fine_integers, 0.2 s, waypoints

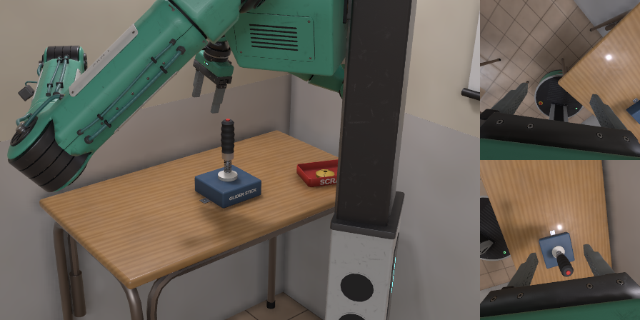R 354 -326 306, 24 -2 -97, 79 -58 20, 80. L 493 89 294, 0 0 -100, 0 -100 0, 110. Base. Camera -243 1207 869, 28 -87 -41, -95 -31 1
35385,-32638,30564,26668,13762,3073,8047,49253,8930,29355,-31404,2,28,11000,0,0,0

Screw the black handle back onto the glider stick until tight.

done
